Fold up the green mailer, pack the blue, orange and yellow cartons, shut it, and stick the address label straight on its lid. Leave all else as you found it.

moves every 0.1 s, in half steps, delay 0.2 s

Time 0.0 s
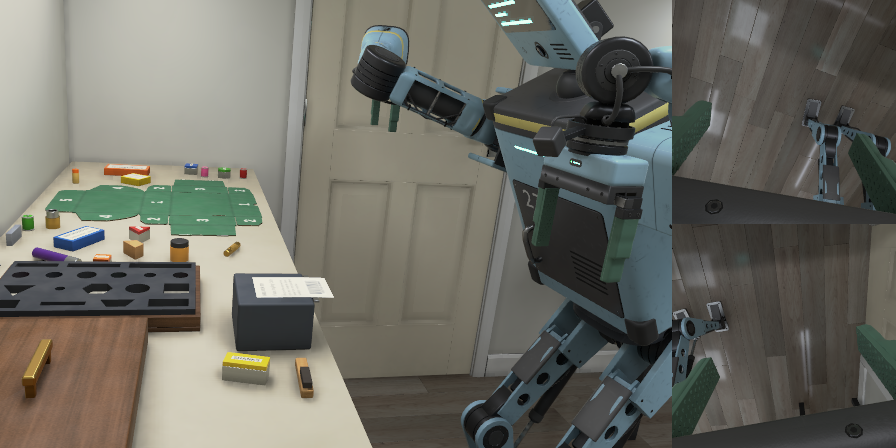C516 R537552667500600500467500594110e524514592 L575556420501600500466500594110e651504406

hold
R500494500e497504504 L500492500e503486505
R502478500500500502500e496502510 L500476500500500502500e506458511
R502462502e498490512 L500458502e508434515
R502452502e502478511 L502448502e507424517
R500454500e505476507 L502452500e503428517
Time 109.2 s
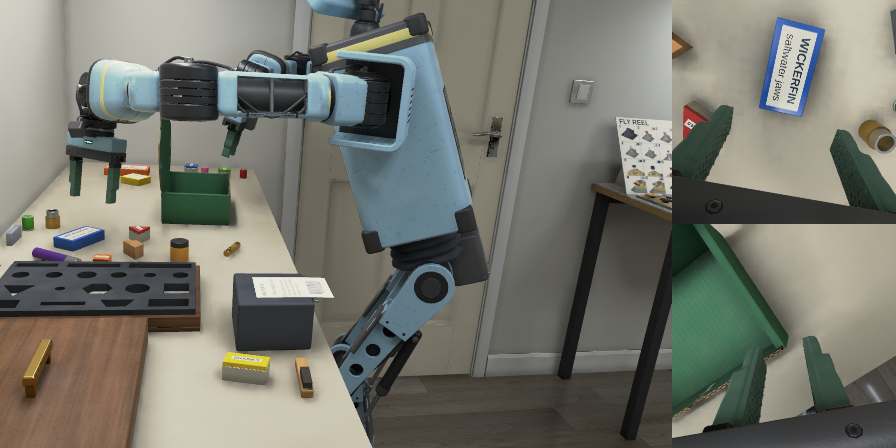C516 R434578658475597504518501598031e474523728 L382590554495599487406500533078e441526510

L493552483
L499548496
L500538500
L500528500
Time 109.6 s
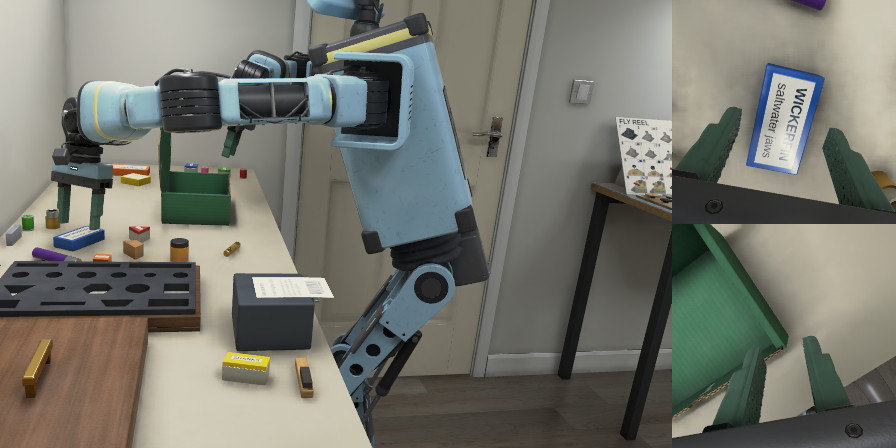C516 R434578657475597504518501598031e474523728 L379602546495599487406500533066e442530508

L500514500
hold
hold
hold
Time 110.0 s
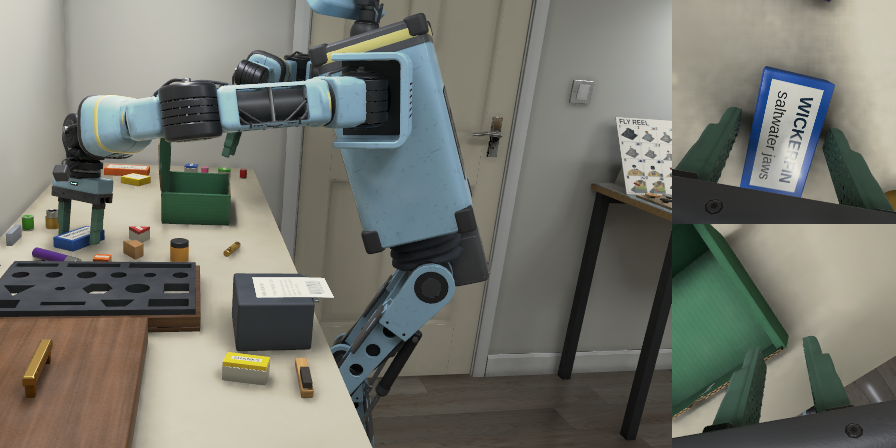C516 R434578657475597504518501598031e474523728 L379608546495599487406500533066e442533509

hold
L500498500
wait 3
L500500500500500500497
hold
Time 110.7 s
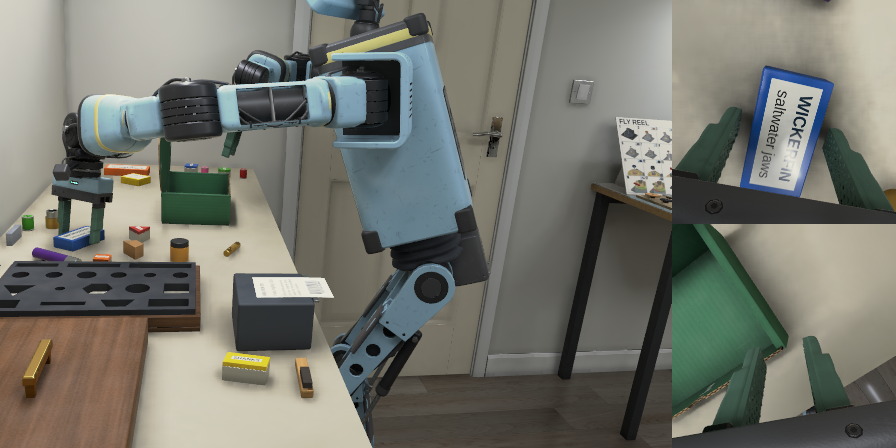C516 R434578658475597504518501598031e474523728 L379608546495599487406500533066e442533509

L500500500500500500497
L500500500500500500497
L500500500500500500497
L500500500500500500497
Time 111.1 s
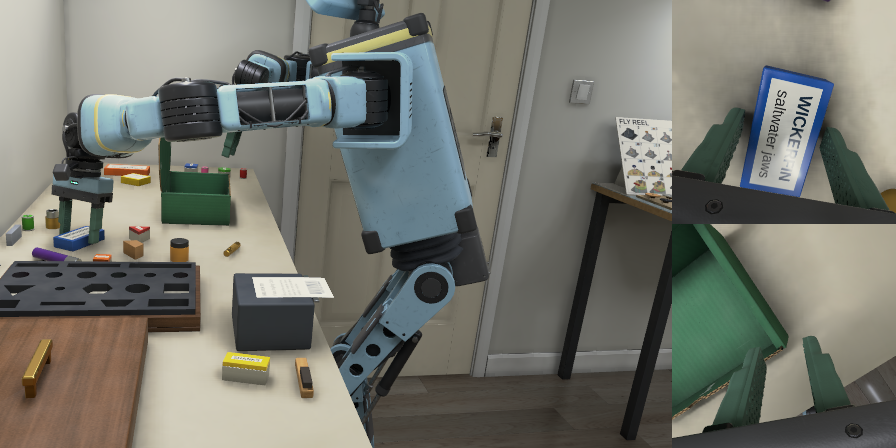C516 R434578658475597504518501598031e474523728 L379608546495599487406500533060e442533509

L500500500500500500497
L500500500500500500497
L500500500500500500497
L500500500500500500497
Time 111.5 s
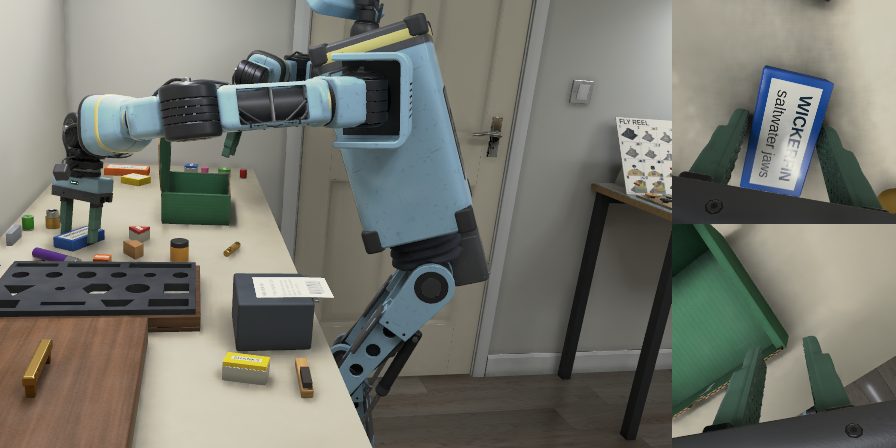C516 R434578658475597504518501598031e474523728 L379608546495599487406500533054e442533509

L500500500500500500497
L500500500500500500497
L500500500500500500497
L500500500500500500497
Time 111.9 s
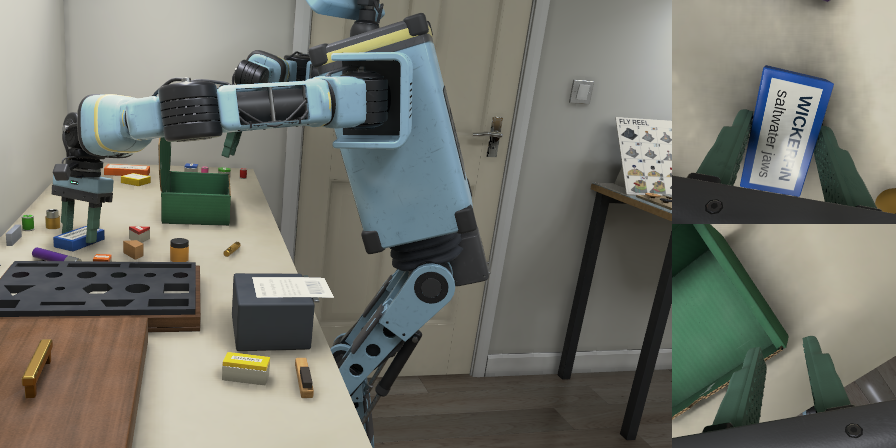C516 R434578658475597504518501598031e474523728 L379608546495599487406500533048e442533509

hold
L500500500500500500497
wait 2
L500472500500500500497
L500442500
L502418500
L510406504500502498500e506454489
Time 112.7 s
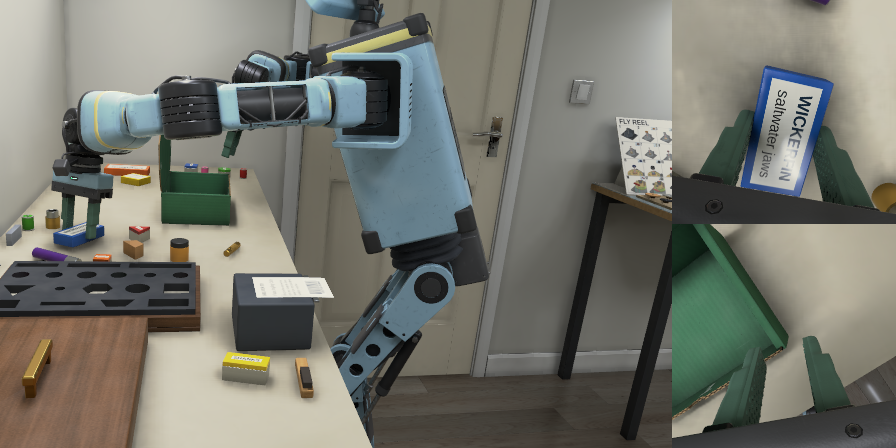C516 R434578657475597504518501598031e474523728 L379603546495599487406499533047e442532509

L528402513500510498500e511450482
L553406523498518500500
L574418533498524500500
L585422537500528500500
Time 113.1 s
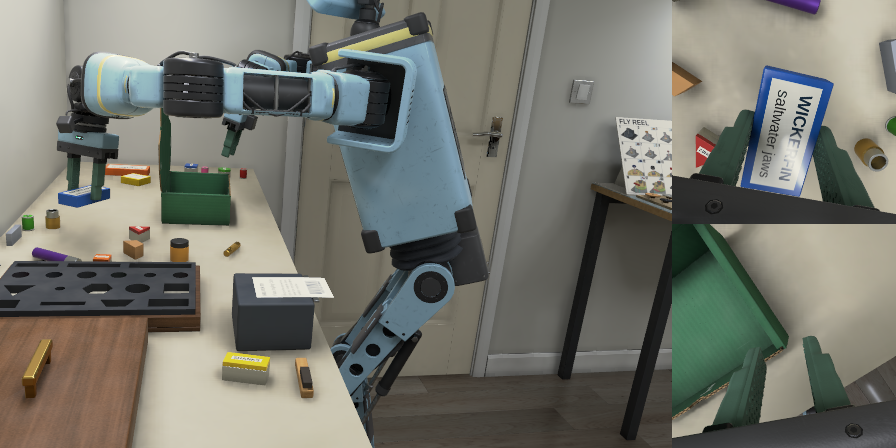C516 R434578658475597504518501598031e474522728 L383583548495599487408500538047e444523505

L591426538500528500500
R500500500 L591428538500528498500e520468479
L591430540500530498500e514464490
L593428540500530498500
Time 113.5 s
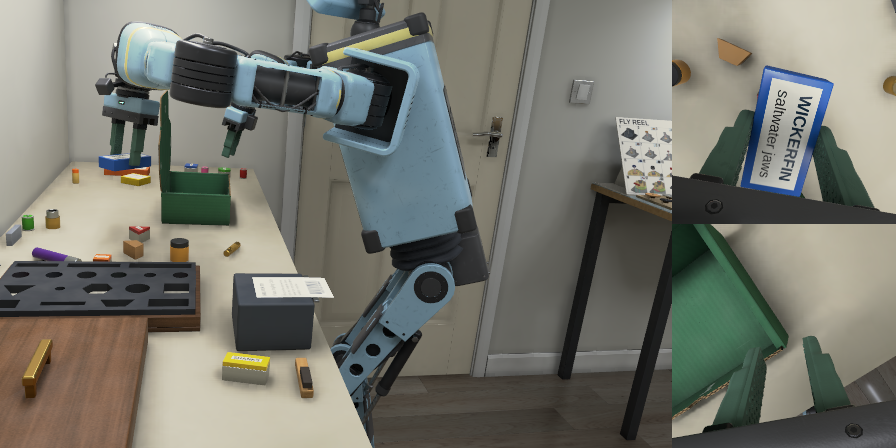C516 R434578657475597504518501598031e474523728 L402566556491599488417499556047e449516499

L592426542500528498500
L588436545498530498500
L568464566500530498500
L546500587500530498500
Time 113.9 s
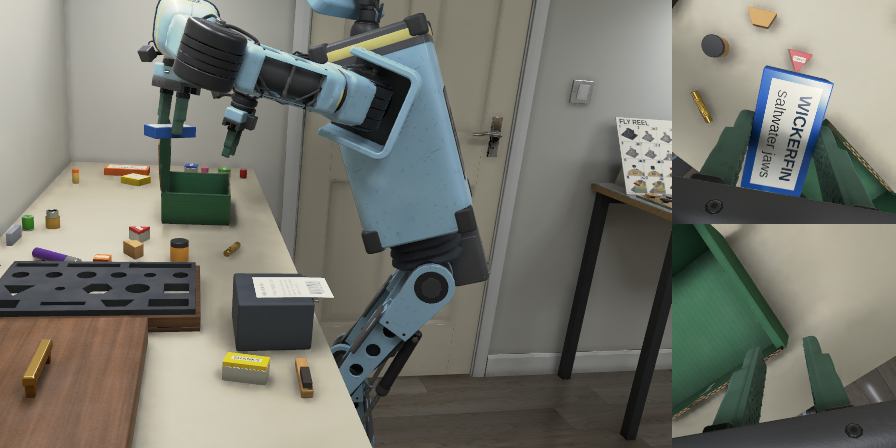C516 R434578657475597504518501598031e474523728 L422550564489599490432500573047e452509497

L517544590500530498500e457502564
L492578582500530498500e456524566
L483594578500530500500e459534564
L481598576500528500500
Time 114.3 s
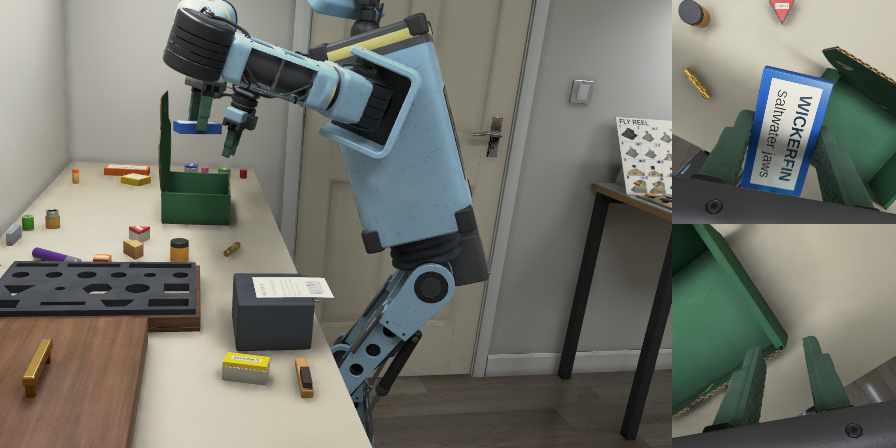C516 R434578658475597504518501598031e474523728 L429553582488599493451500587047e445506508

L481592576502528500500
L484592572502528500500
L486578560502524500500
L488562547500518500500
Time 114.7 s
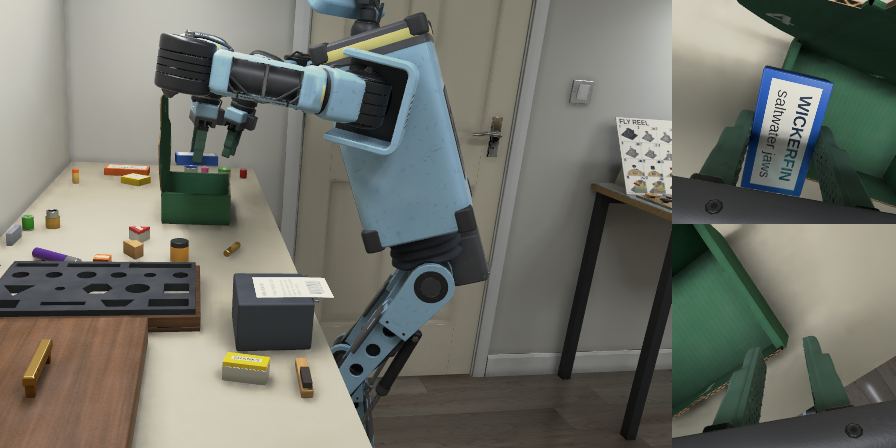C516 R434579658475597504518500598031e474523728 L426574598487599495471501596047e437515522

L493534527
hold
L498500500502500500500
hold
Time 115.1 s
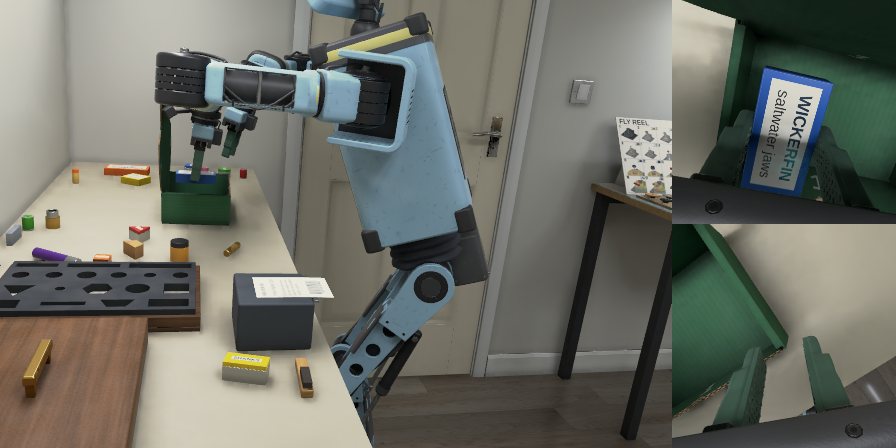C516 R434578658475597504518501598031e474523728 L424585607487599496481501598047e433522532

L500500500
L500502502
L499516504
L497534506e497512508
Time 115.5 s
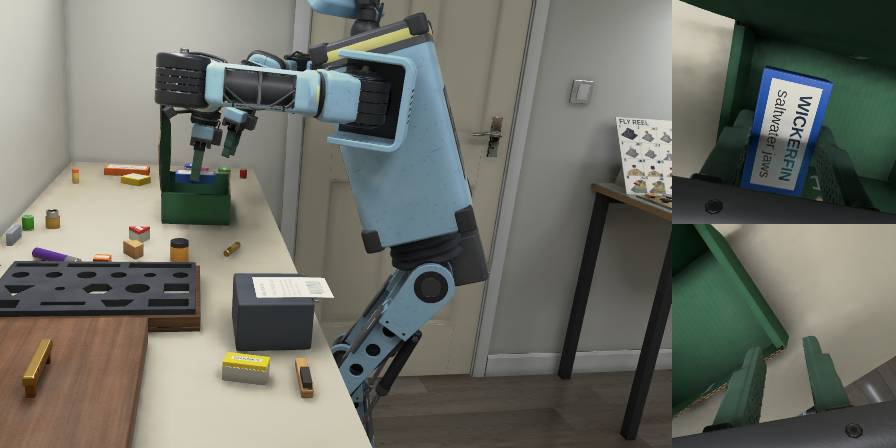C516 R434578657475597504518501598031e474522728 L424585607487599497481500598047e433522532

L497550506e497520508
L498560502e499530506
L500566500e501534506
L500568500
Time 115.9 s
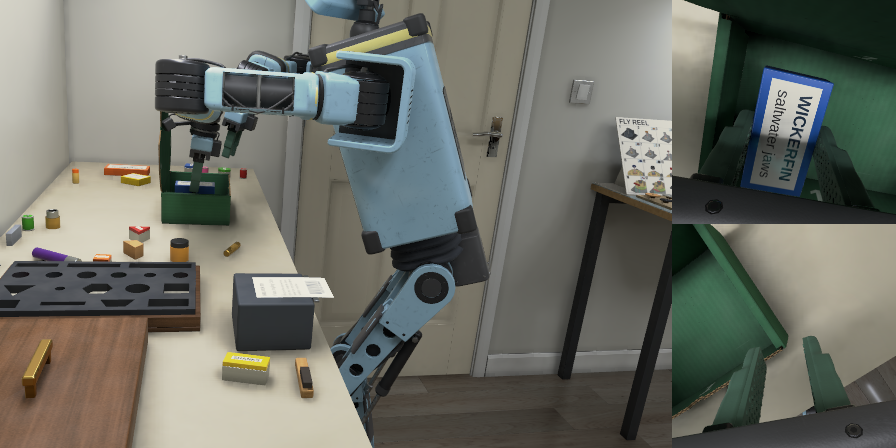C516 R434579658475597504518501598031e474523728 L423593608487599497481500598047e433525533

L500550500
L500528500
L500514500
L500512498
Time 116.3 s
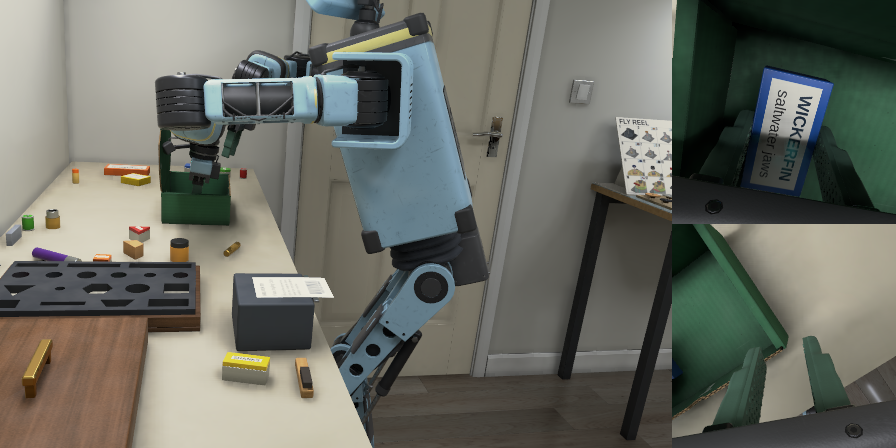C516 R434579658475597504518501598031e474523728 L423606608487599497481500598047e433533534

L500508500
hold
hold
L500502500500500500509
L500496500
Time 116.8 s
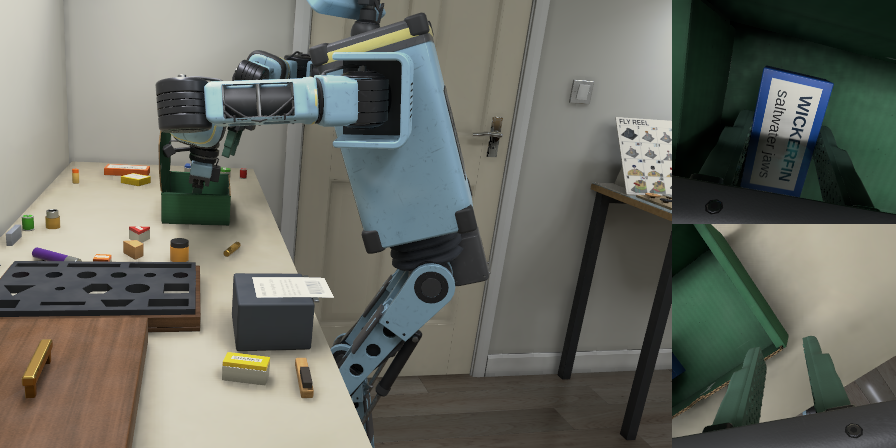C516 R434578657475597504518501598031e474523728 L423607608486599497481500598047e433534534

L500476500
L500450500
L502432500e499458496
L502420500
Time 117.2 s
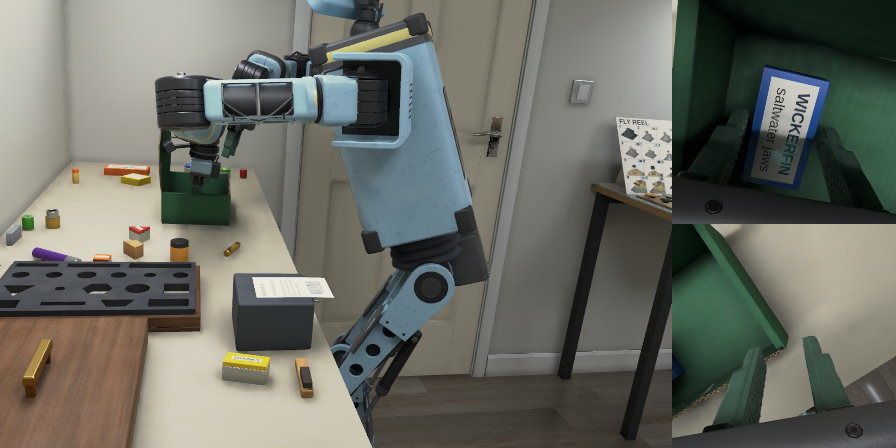C516 R434578658475597504518501598031e474523728 L423603608486599497481500598056e433533534

L501414496500504500500
L501420492500510502500
L502442486498526510500
L501466480499542516500
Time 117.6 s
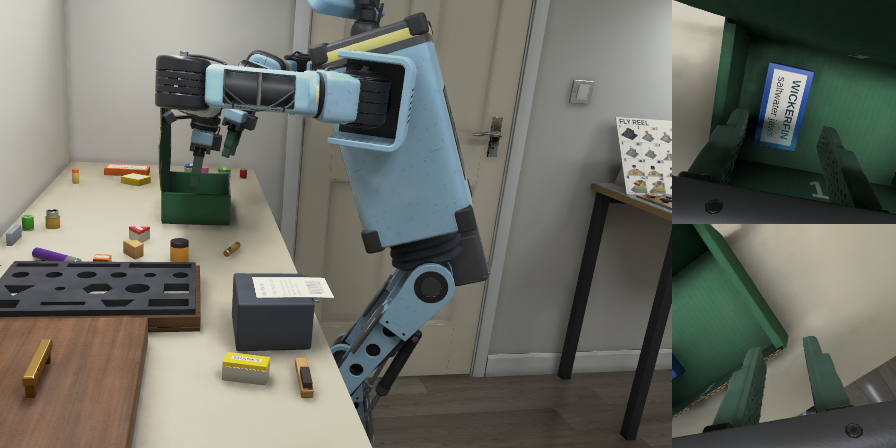C516 R434578658475597504518501598031e474523728 L423586607486599498484500599056e433523532

L501482480500544514500e510482463
L503488482500536512500
L502494490499520506500
L500498498500508502500
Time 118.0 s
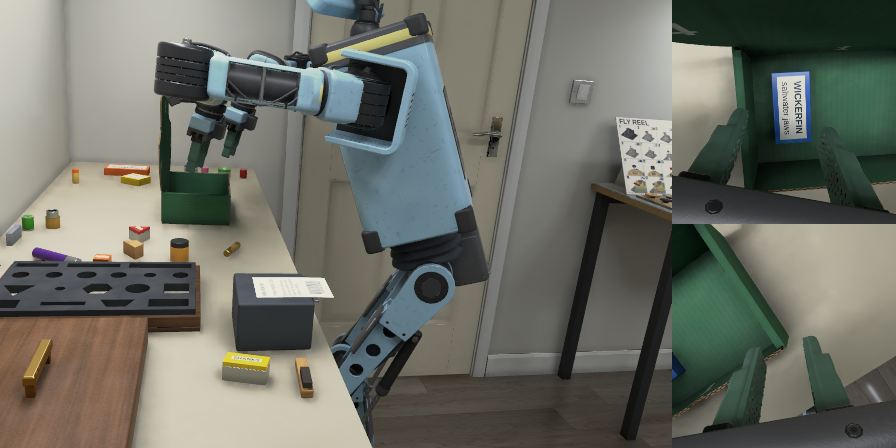C516 R434579657475597504518501598031e474523728 L424578603476597503512500599056e435518526

hold
hold
L500500500 B500500501
B499500508
B498499522
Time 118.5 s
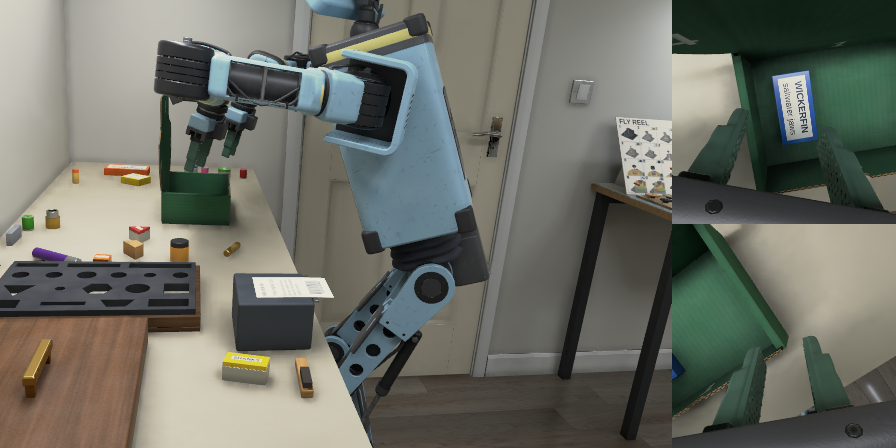C516 R434578658475597504518501598031e474523728 L424578603474597505518500598056e436517523

B497497538
B497496551
B496496561
B495495567
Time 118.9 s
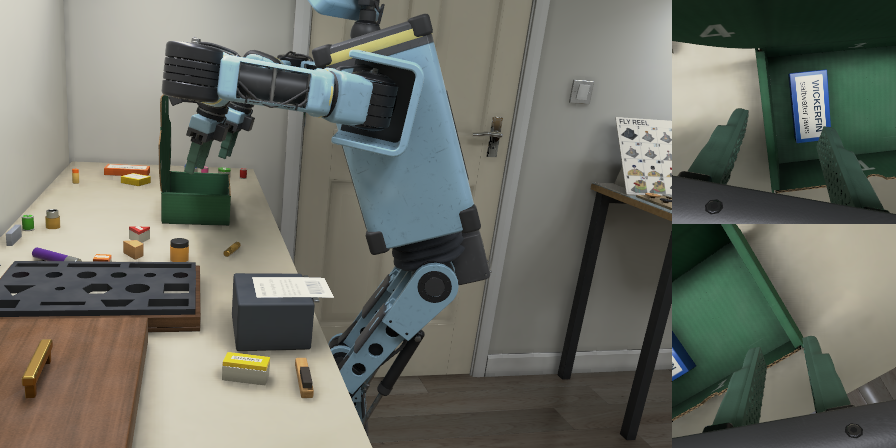C516 R432578651475597502512501599031e467523724 L425578596474597503512500599056e442517517

B495495569
B496496567
B496496560
B497496550
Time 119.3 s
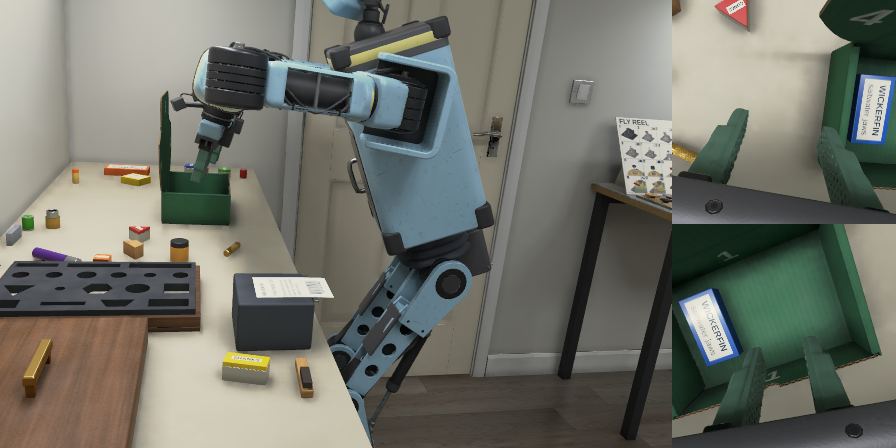C516 R428578631475597497492501600031e448523709 L433578575474597498492500600056e465517502

B498497537
B498499523
hold
hold
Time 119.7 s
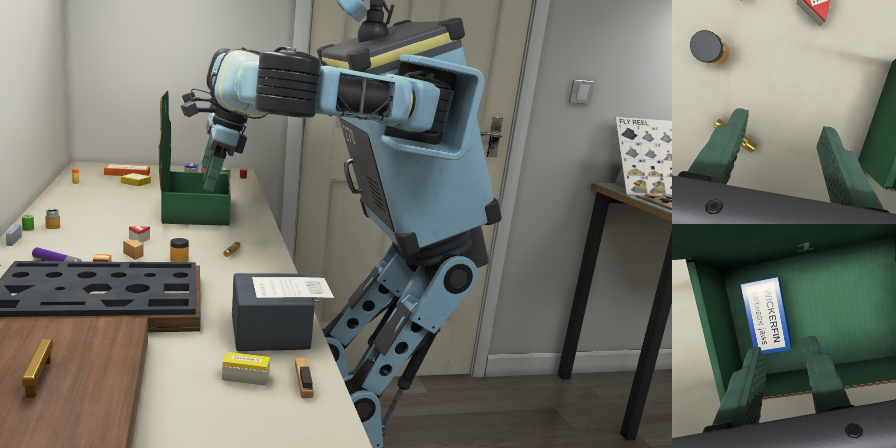C516 R428578615475597493476500597031e435523695 L441578560475597494476500597056e484517493

hold
hold
hold
hold
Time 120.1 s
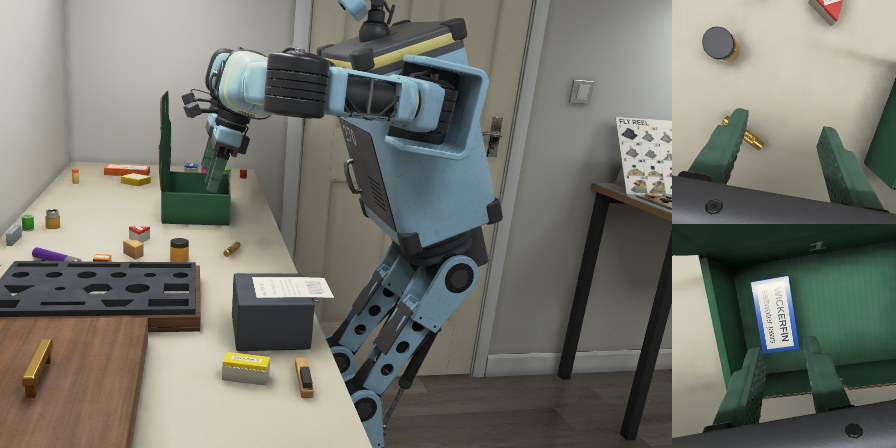C516 R428578613475597493475501597031e434523693 L442578559475597493475500597056e486517492

R488474512500500500503
R475448526500500500509
R465426539500502502500
R458414546500502502506
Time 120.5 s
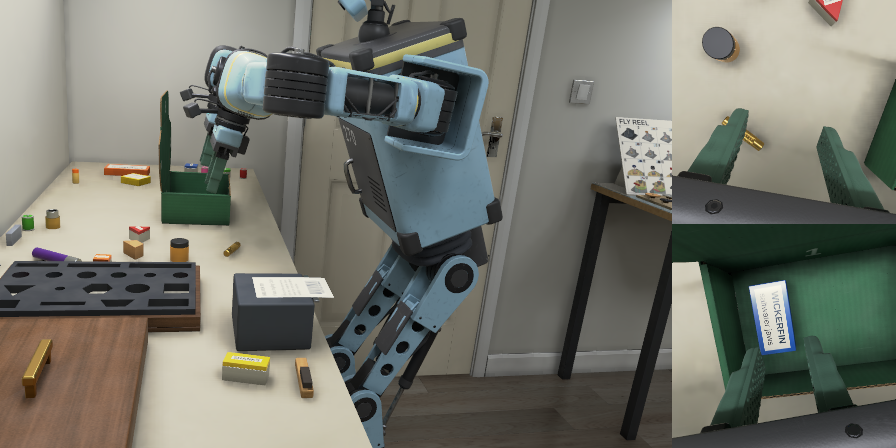C516 R426575615475597493475501597039e435522695 L442578559475597493475500597056e486517492

R454404547
R452402547500502500506e521454532
R451402549
R453402549502502502506
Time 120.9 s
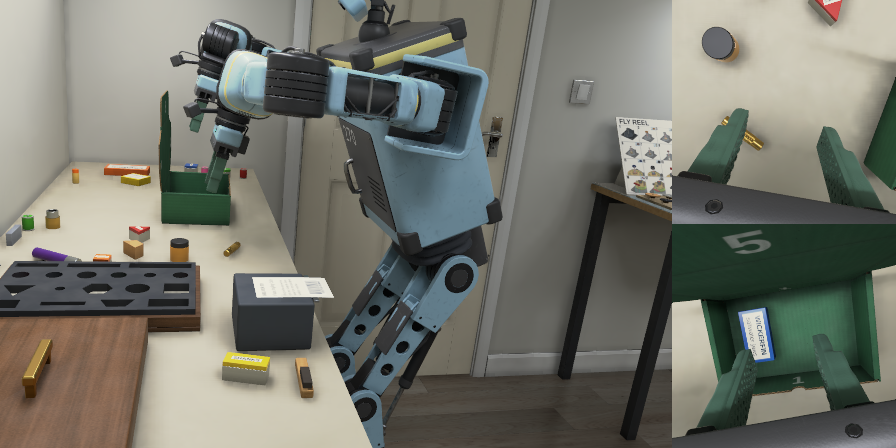C516 R417555625474596493476501597051e438514703 L442578559475597493475500597056e486517492

R453402551
R453402551500502500507
R451408552500502502500
R448422558500502502506e515470509
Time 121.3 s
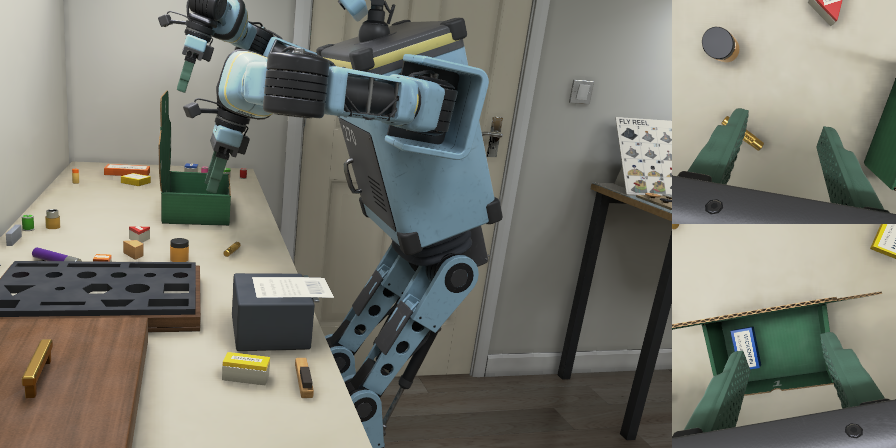C516 R406533636474596493477500597064e443506708 L442578559475597493475500597056e486517492

R452480571502502502500
R455538584502504502506
R459572586
R461580585500502502506
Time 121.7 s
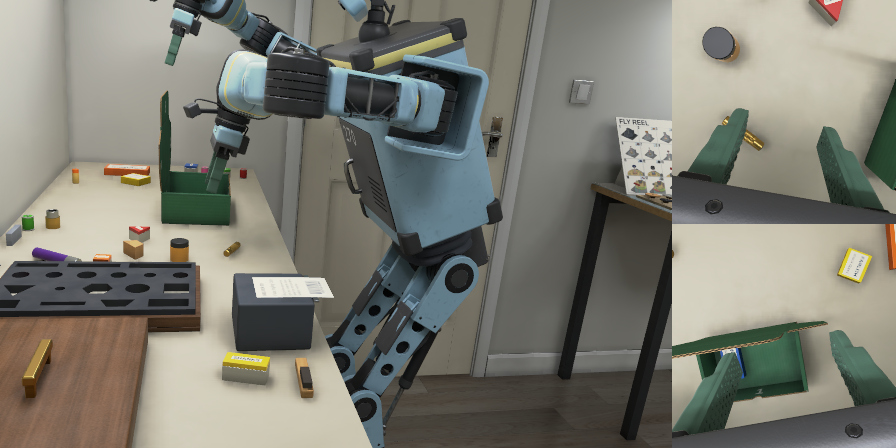C516 R396523650473596494478500598076e446502712 L442578559475597493475500597056e486517492

R464582581
R464580581500502502506e531536546
R464580581e530532540
R464580581500502502506e527530533
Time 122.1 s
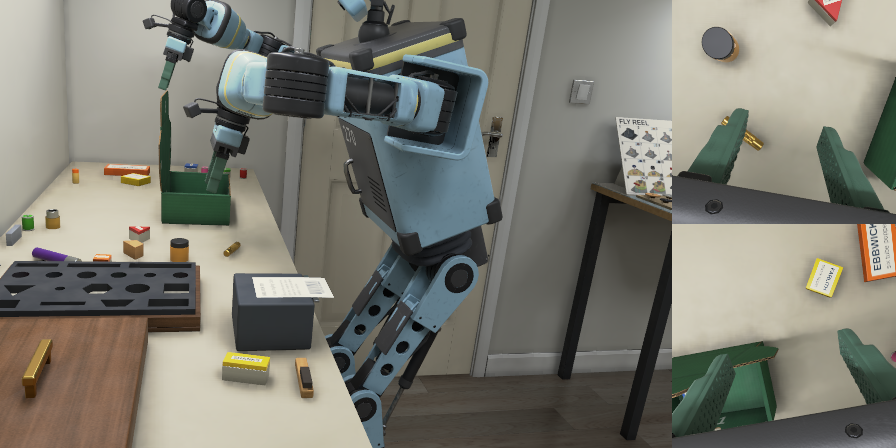C516 R387541669472596494480500598088e451512724 L442578559475597493475500597056e486517492

R464580583
R464578581500502502506
R464582581
R464580579500502502506
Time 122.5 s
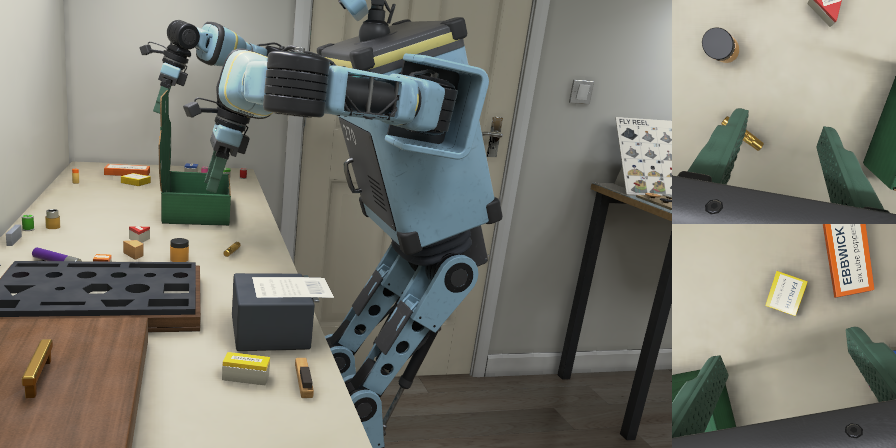C516 R379558687471596494481500598100e457519731 L442578559475597493475500597056e486517492

R469580576
R476582571502502502503
R485574554502502502500
R494560537500502502500
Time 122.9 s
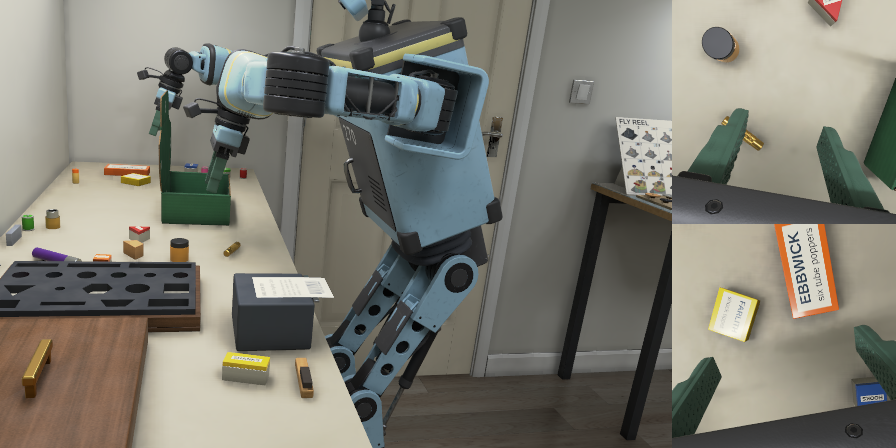C516 R372577704470595494482500598110e460525734 L442578559475597493475500597056e486517492

R499534518e502502502
hold
hold
hold
